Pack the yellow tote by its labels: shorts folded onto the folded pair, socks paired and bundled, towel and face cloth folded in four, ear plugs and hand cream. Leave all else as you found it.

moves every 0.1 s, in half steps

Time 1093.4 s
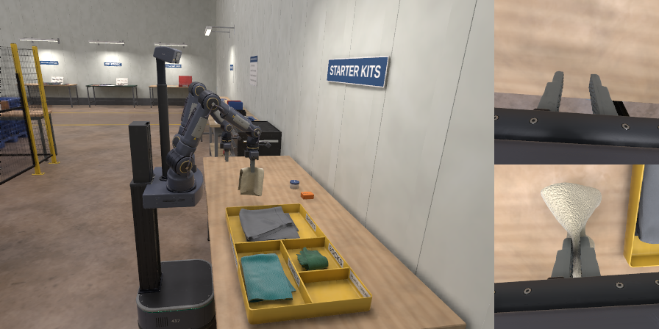C518 R508645666500600501516501401009e453544632 L467657758500600500516500401032e423538735

R474496462
R482498475498502500500
R487498484
hold
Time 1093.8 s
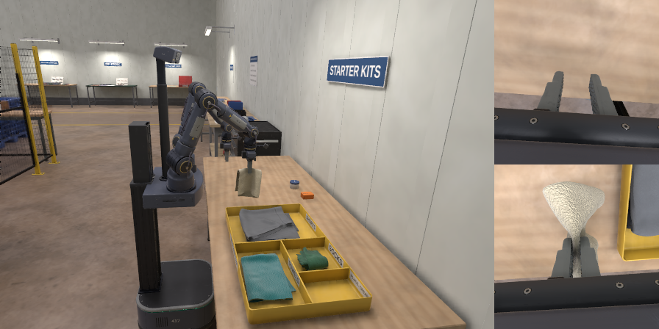C518 R505645661500600500516500401009e449542628 L467657758500600500516500401032e423538735

hold
hold
hold
hold
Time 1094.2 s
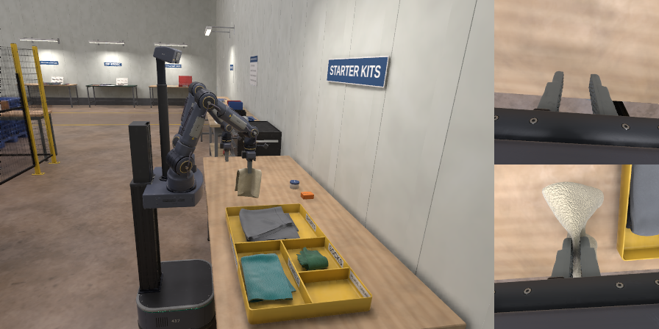C518 R505645661500600500516500401009e449542628 L467657758500600500516500401032e423538735

hold
hold
hold
hold
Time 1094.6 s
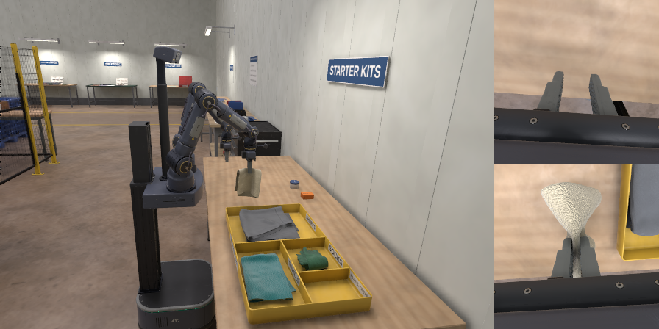C518 R505645661500600500516500401009e449542628 L467657758500600500516500401032e423538735

hold
hold
hold
hold
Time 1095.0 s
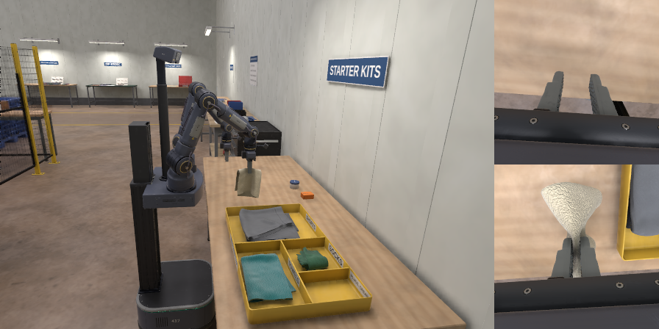C518 R505645661500600500516500401009e449542628 L467657758500600500516500401032e423538735

hold
hold
hold
hold
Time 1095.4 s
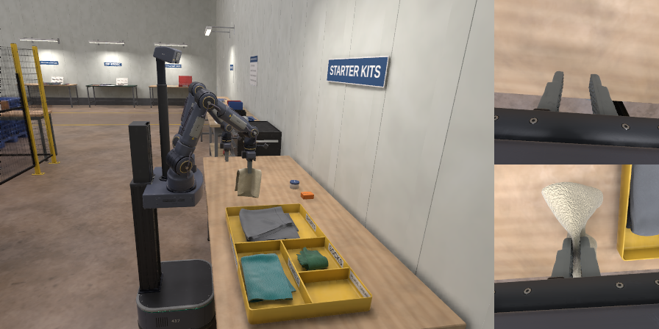C518 R505645661500600500516500401009e449542628 L467657758500600500516500401032e423538735

hold
hold
hold
hold
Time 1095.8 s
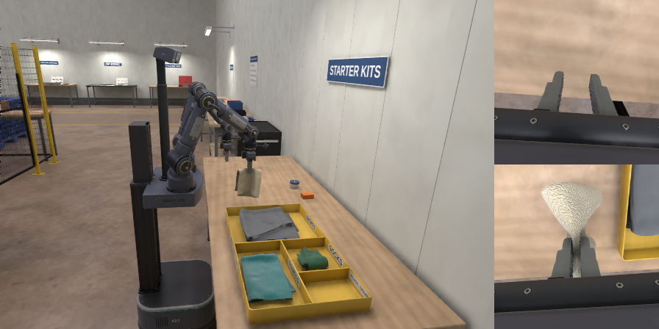C518 R505645661500600500516500401009e449542628 L467657758500600500516500401032e423538735

hold
hold
B500499500
B500493500
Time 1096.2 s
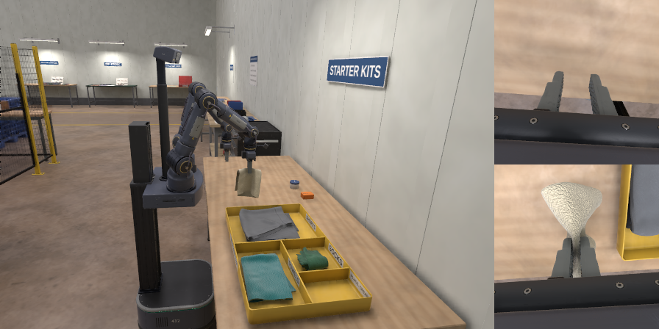C518 R505645661500600500516500401009e449542627 L467657758500600500516500401032e423538734

B501483500
R499500492502502500500 B501473501
B502463501
B502454501
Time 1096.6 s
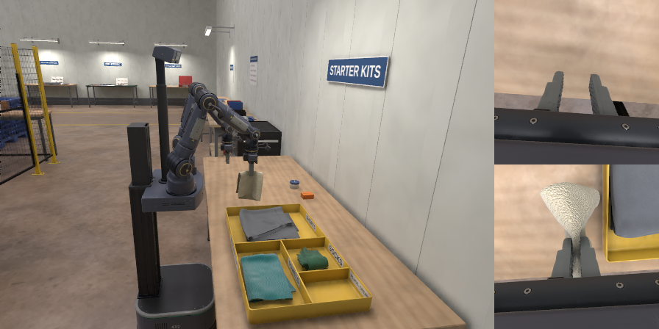C518 R507645647500600500515500401009e451542616 L469657745500600500516500401032e425538723

R500498498 B502447501
B502442501
B503437501
B503433501
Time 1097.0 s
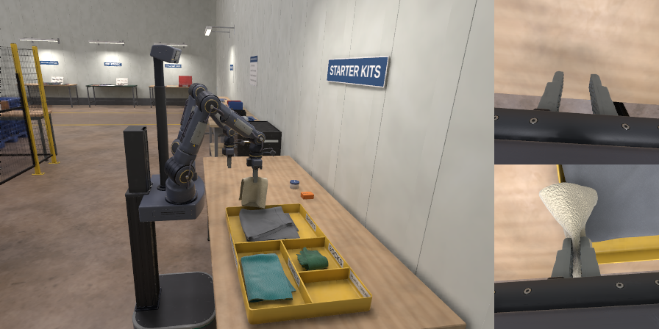C518 R512645622500600500516500401009e456542592 L474657719500600500516500401032e429538699

B503433501
B503436501
B503439502
B503442502
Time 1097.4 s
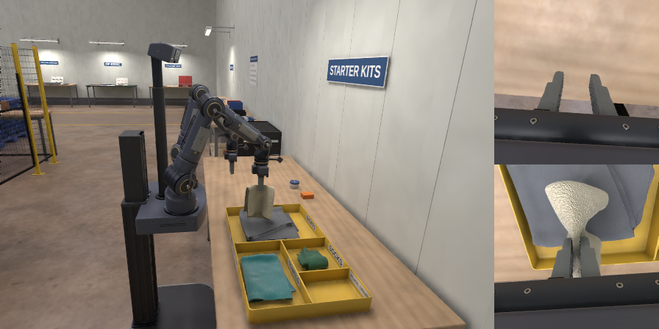C518 R518645595500600500516500401009e462542564 L479657692500600500517500401032e435538671

B502449501
B502457500
B501464501
B501474501
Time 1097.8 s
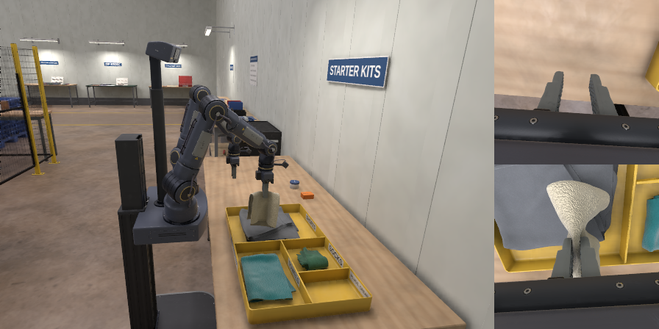C518 R522645577500600501516501401009e466542544 L483657674500600500517500401032e438538651

B501485500
hold
hold
hold
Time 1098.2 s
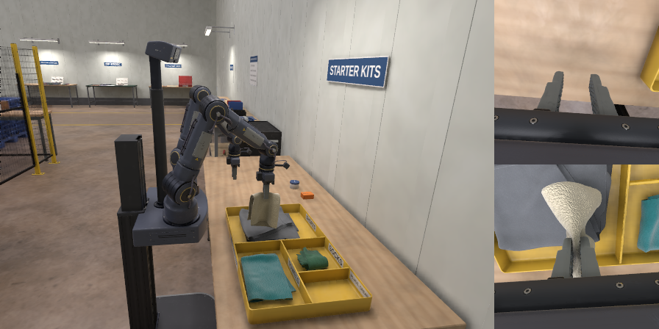C518 R522645575500600500516500401009e467542541 L483657672500600500517500401032e439538648

hold
hold
hold
hold
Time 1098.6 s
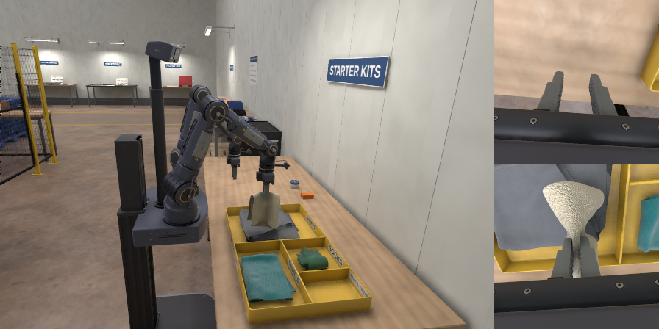C518 R522645575500600500516500401009e467542541 L483657672500600500517500401032e439538648

hold
hold
R497498494
R496498488498500500500
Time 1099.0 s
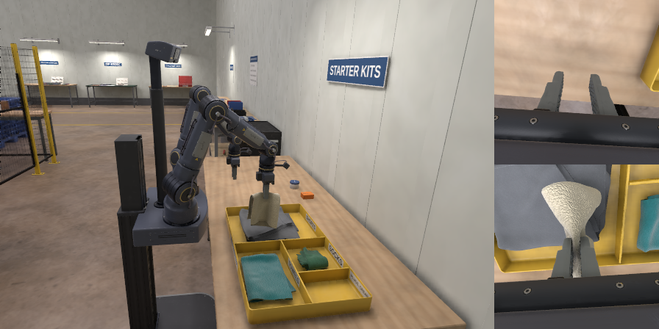C518 R522645574500600500516500401009e467542541 L483657672500600500517500401032e439538648

R495498479496500499500
R493500469494502499500
R492500461491502497500
R490498451488500498500
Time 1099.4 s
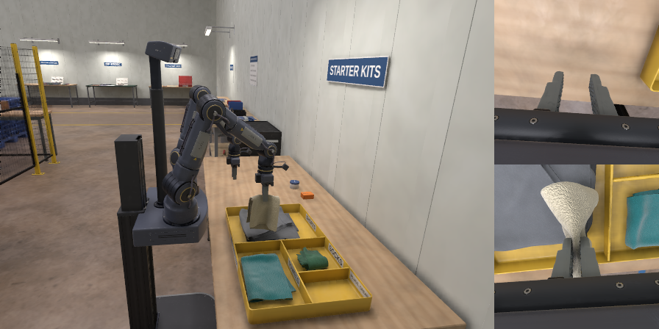C518 R521645568501600496516496401009e465541539 L483657672500600500517500401032e439538648

R491498447488500498500
R491498443488502498500
R491498443486502498500
R490498441486500498500
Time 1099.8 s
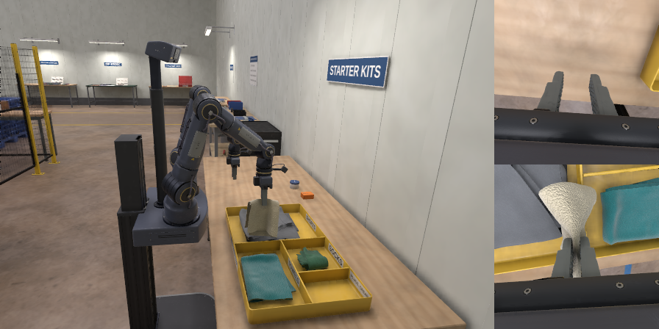C518 R519645554502599485516485402009e462540536 L483657672500600500517500401032e439538648

R493498442486500498500
R495498442488502498500
R495498444487500496500
R495498442485500496500
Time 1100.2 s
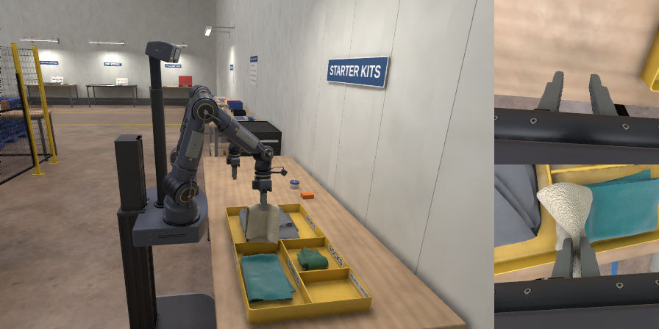C518 R518645542504597476515476404009e459539532 L483657672500600500517500401032e439538648

R495498444486500498500
R497498444486500498500
R498500439481500497500
R498500439479502495500
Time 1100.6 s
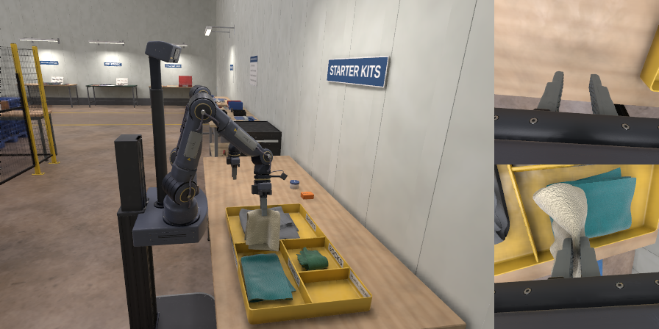C518 R518645529506593464514464408009e458539531 L483657672500600500517500401032e439538648

R498502439477502496500
R498504439477500498500
R500506439477500498500
R500508437477500496500
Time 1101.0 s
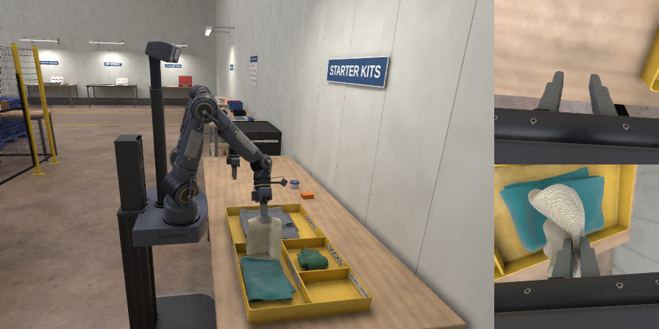C518 R518646515507586449513449415009e460539533 L483657672500600500517500401032e439538648

R499510441479500495500
R499510443479500495500
R501512445479500497500
R504512449479500497500
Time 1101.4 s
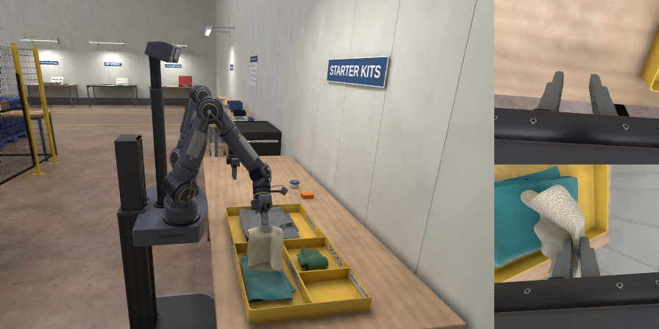C518 R519649503509577437512436424009e465541537 L483657672500600500517500401032e439538648

R505514455477498496500e537516543
R504514461479498495500e538520547
R501514469483500497500e537520541
R498514478488500498500
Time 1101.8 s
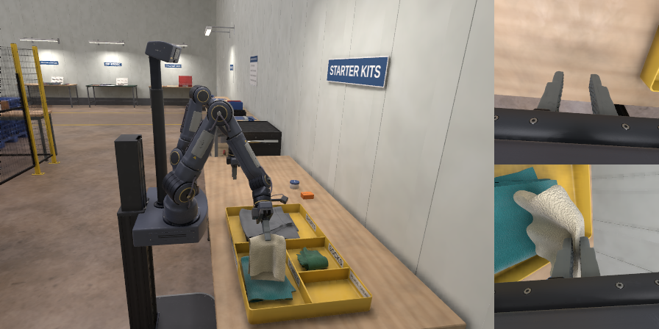C518 R520653495511567427510426434008e473545545 L483657672500600500517500401032e439538648

R500510486492500499500
R501506492494500499500
hold
hold
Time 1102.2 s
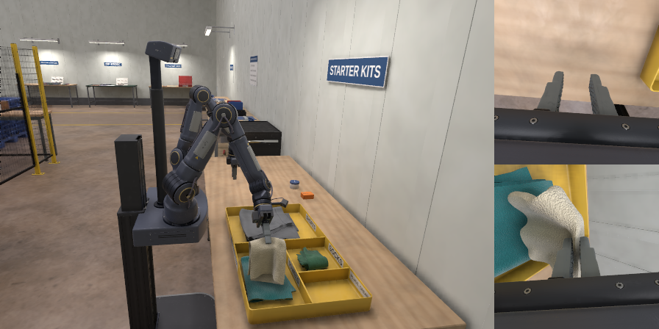C518 R520654493512564424510423436008e477548549 L483657672500600500517500401032e439538648

hold
hold
hold
hold
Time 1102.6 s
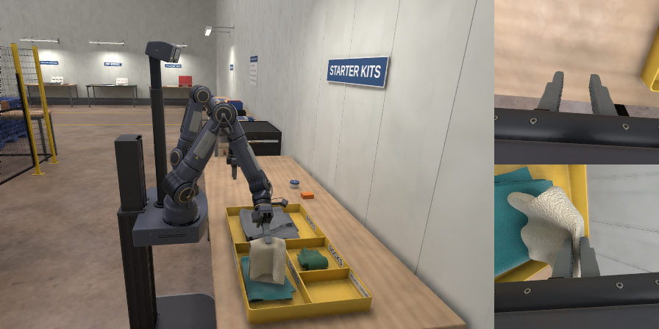C518 R520654493512564424510424436008e477548549 L483657672500600500517500401032e439538648

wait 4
R499498492
R499498482
R502498473
R503500467
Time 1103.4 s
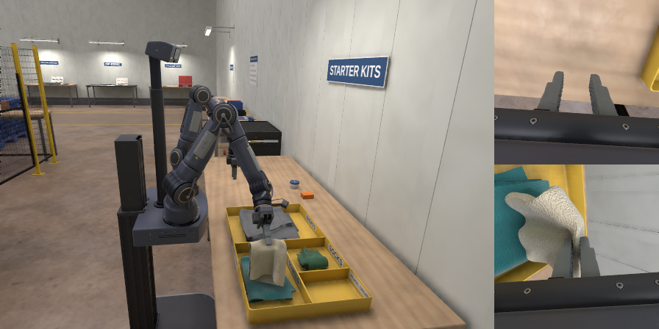C518 R521654490512564424510424436008e478548547 L483657672500600500517500401032e439538648

R504500465
R504500465
R505500467
R503500467
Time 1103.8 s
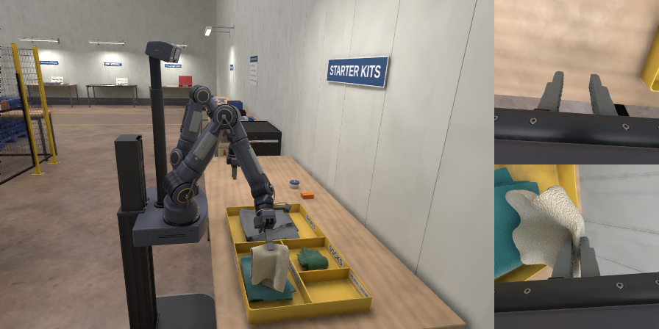C518 R522655482512564424510424436008e480549544 L483657672500600500517500401032e439538648

R501506469
R501510471
R502512477
R502510486
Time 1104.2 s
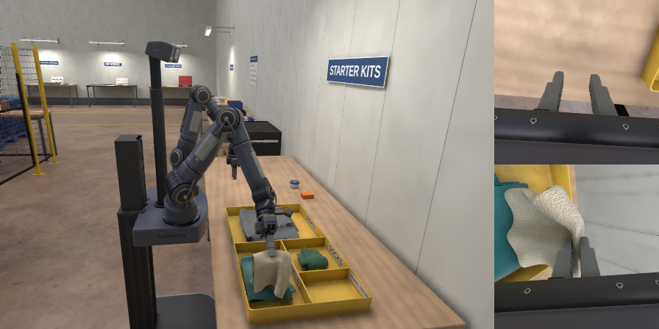C518 R523657476512564424510424436008e483551543 L483657672500600500517500401032e439538648

R499506492
hold
hold
hold
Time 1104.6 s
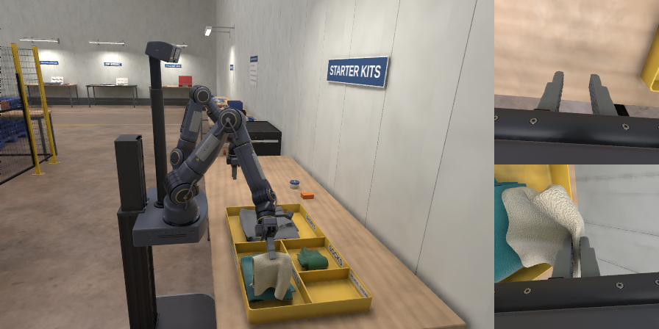C518 R523658475512564424510424436008e484552543 L483657672500600500517500401032e439538648

hold
hold
R498498502
R497500507
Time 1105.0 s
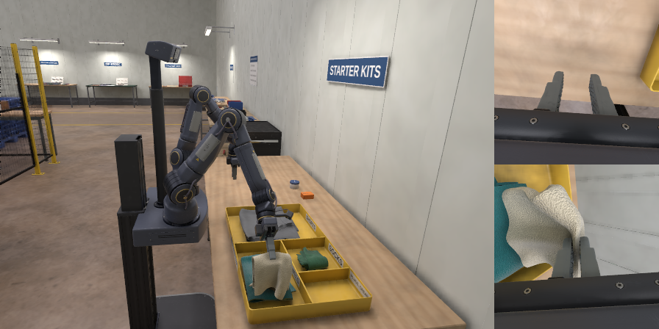C518 R523658475512564424510424436008e484552543 L483657672500600500517500401032e439538648

R496502511
R496502515
R495504521
R494508523
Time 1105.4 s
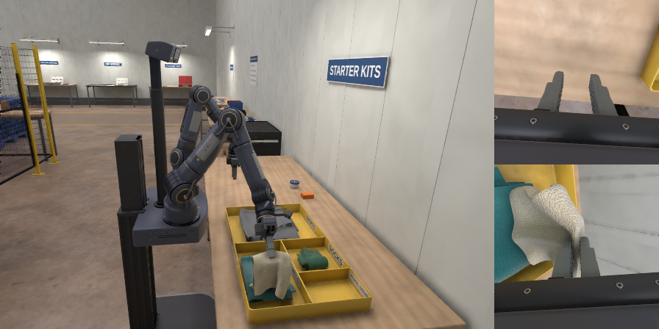C518 R522659479512564424510423436008e484552545 L483657672500600500517500401032e439538648

R494508527
R495508529
R493508530
R493508530
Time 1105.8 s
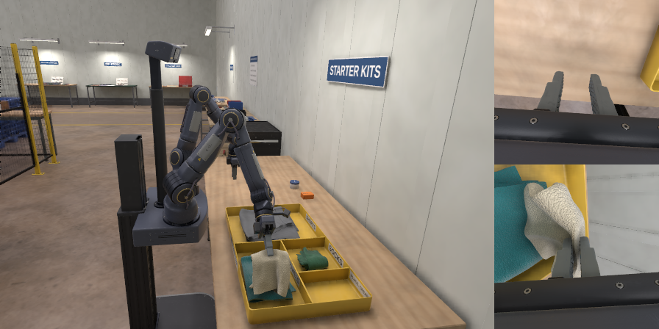C518 R521661485512564424510423436008e485553549 L483657672500600500517500401032e439538648

R493508530
R493508530
R495510529
R494512527
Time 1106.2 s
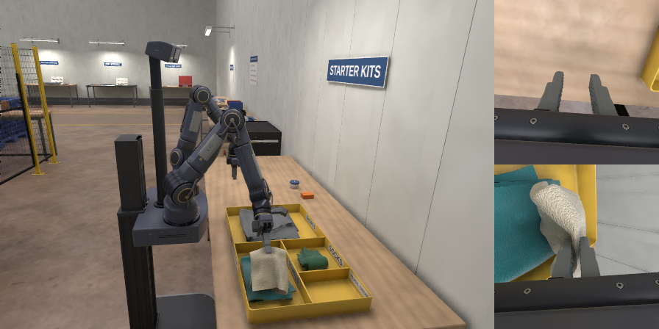C518 R520663492512564424510423437008e485554553 L483657672500600500517500401032e439538648

R492512526
R492514528502500500500
R494518527
R496520525
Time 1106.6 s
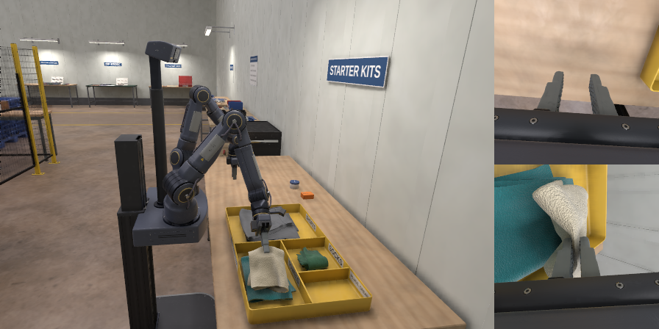C518 R519667498512565425510424436008e486556557 L483657672500600500517500401032e439538648

R496520525
R494518523502500500500
R494520523
R493522521504500501500
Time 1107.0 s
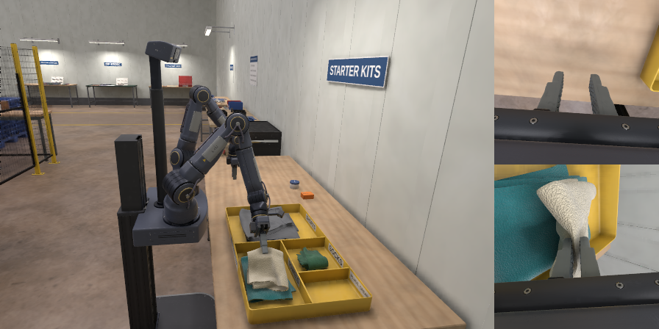C518 R519671503512566425510424435008e489559561 L483657672500600500517500401032e439538648

R495522521
R495524521504500499500
R495524521
R495522519502500502500
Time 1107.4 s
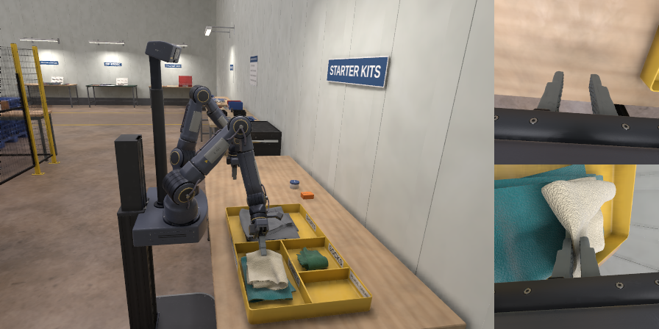C518 R518677508512567427510426433008e491563564 L483657672500600500517500401032e439538648

R495524519504500501500
R495524517506500501500
R496518513
R498514511504500499500
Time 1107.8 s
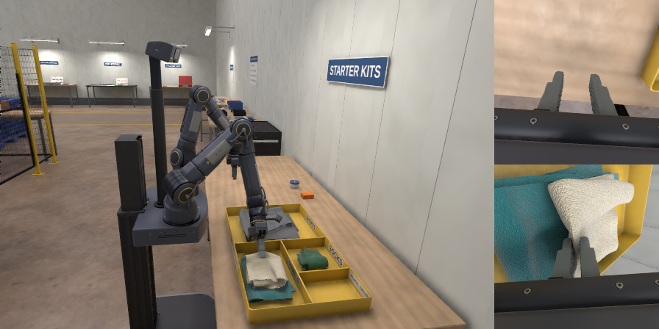C518 R517681511511569429511428431008e493566566 L483657672500600500517500401032e439538648

R497510507
R498506502
R498502502502500500500
hold
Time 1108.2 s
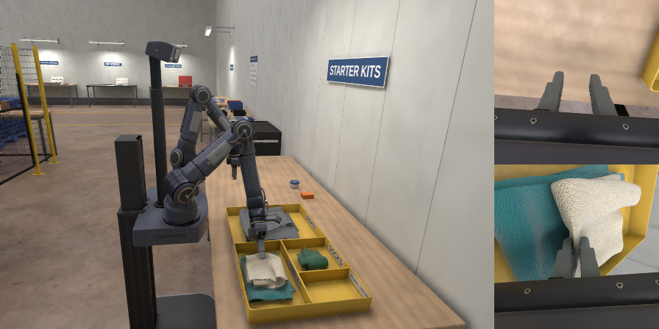C518 R517683513511570430510429430008e493567567 L483657672500600500517500401032e439538648

hold
R498500498500500500510
R498500498500500500505
hold
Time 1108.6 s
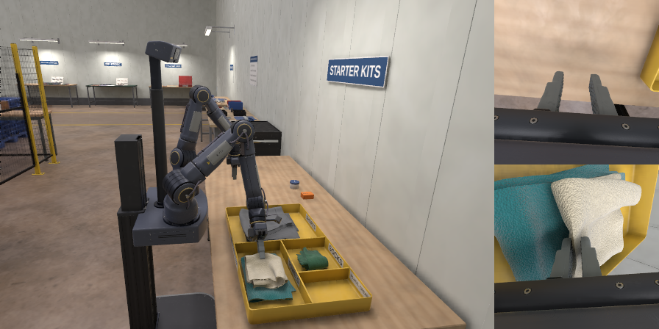C518 R517683513511570430510429430017e493567567 L483657672500600500517500401032e439538648

hold
hold
hold
R498498500500500500517
hold
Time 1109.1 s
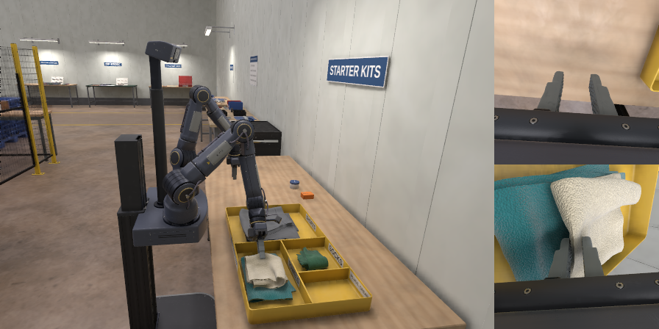C518 R517683513511571430511429430014e493567567 L483657672500600500517500401032e439538648

hold
hold
R500500498500500500514
hold
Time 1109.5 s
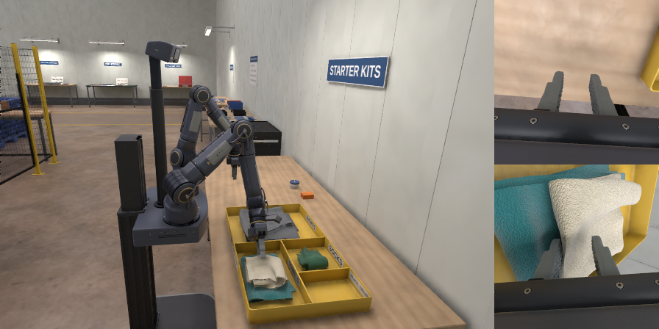C518 R517683513511571430511429430044e493567566 L483657672500600500517500401032e439538648

hold
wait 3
R497494505
R495488509
R495482517
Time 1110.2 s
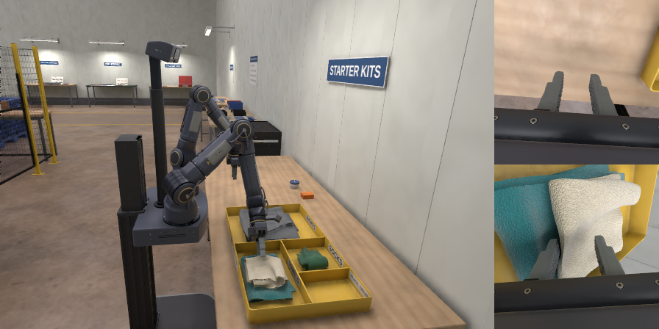C518 R517682514511571430511429430045e492565566 L483657672500600500517500401032e439538648

R496476523
R496472525
R494472525
R494470525
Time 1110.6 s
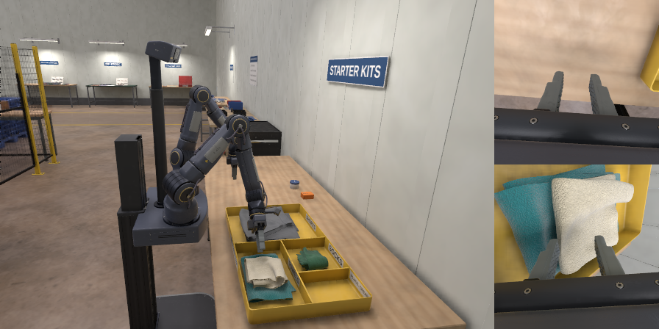C518 R516677519511571430511429430045e488560565 L483657672500600500517500401032e439538648

R494470523
R494470523504500501500
R493470521511500502500
R493468519512500502500
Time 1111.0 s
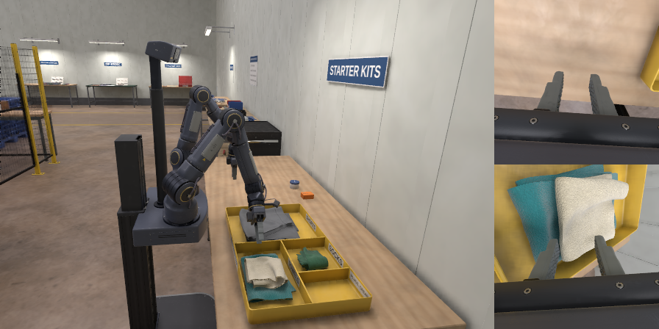C518 R515670525510573433511432428045e482554561 L483657672500600500517500401032e439538648

R493468519514500502500
R494468515514500502500
R494468513512500502500
R494474511511500502500
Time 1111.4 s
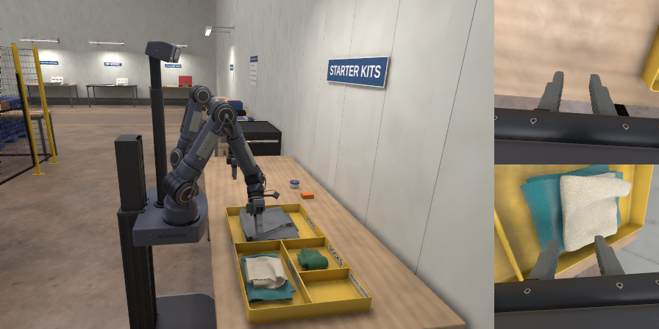C518 R514663528509580441512440421045e474546551 L483657672500600500517500401032e439538648

R495482507506500501500
hold
hold
hold
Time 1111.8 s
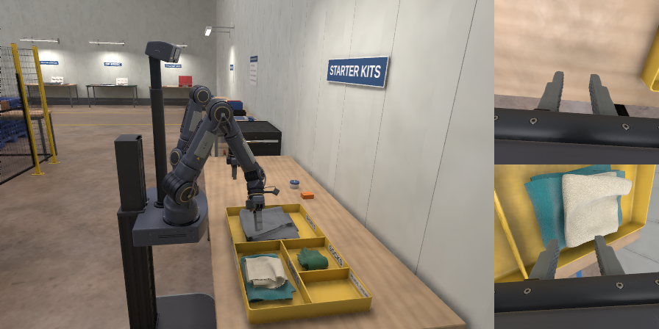C518 R514661529509582443513442419045e472545548 L483657672500600500517500401032e439538648

hold
hold
R500500498
hold
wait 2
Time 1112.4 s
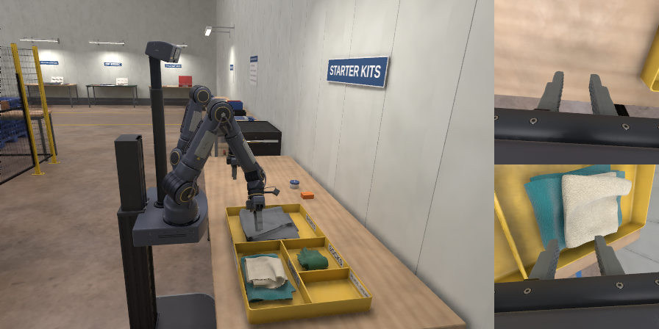C518 R514661529509582443513442419045e473545548 L483657672500600500517500401032e439538648

R499498494502500500500
R500500488504500499500
R501502480508500499500
R503502471510500500500
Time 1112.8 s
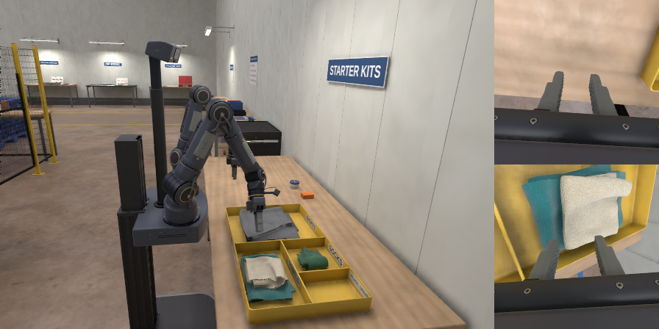C518 R514661527509583446512445418045e472544545 L483657672500600500517500401032e439538648

R504504461514498500500
R505506453516498499500
R506508448518498499500
R510510448520498499500
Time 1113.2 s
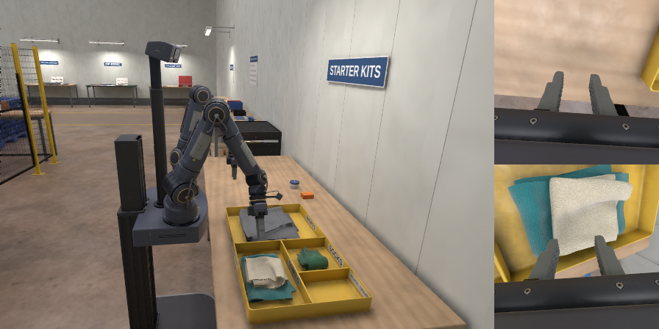C518 R516663517510589456514455412045e470543535 L483657672500600500517500401032e439538648

R510512450522498500500
R506514452522498500500
R506514452522498498500
R507514456522498498500
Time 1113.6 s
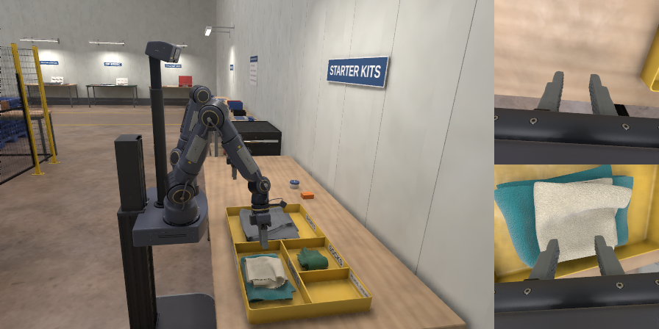C518 R518666506510595472515471406045e469545522 L483657672500600500517500401032e439538648

R508514460520500499500
R507516458518500497500
R510520460515498495500
R510524462516498497500
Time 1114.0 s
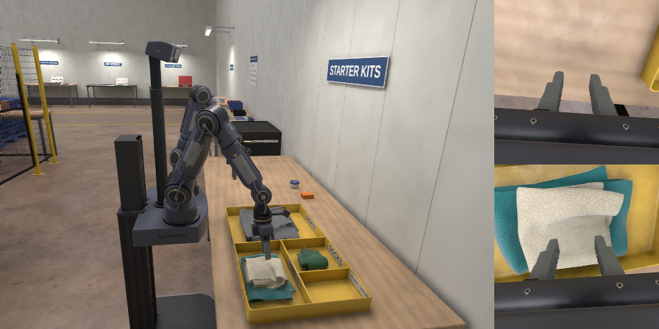C518 R520670497512598486515484402045e469548512 L483657672500600500517500401032e439538648

R509524468518500497500
R508522476517500495500
R508522485514498496500
R507522493510498498500
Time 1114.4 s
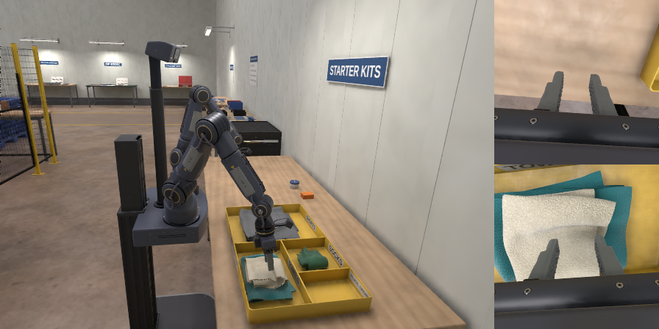C518 R523676491514599498515496401045e470553503 L483657672500600500517500401032e439538648

R510520498506500501500
R512518500
R512516502502500500500
R514514502502500500500
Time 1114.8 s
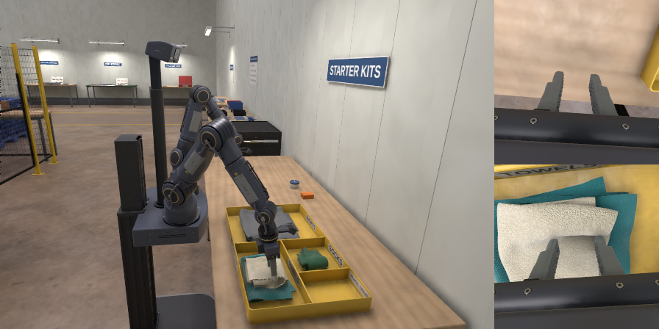C518 R525680491514599501516499401045e474557500 L483657672500600500517500401032e439538648

R516512501
R519510505
R519508507
R519506505
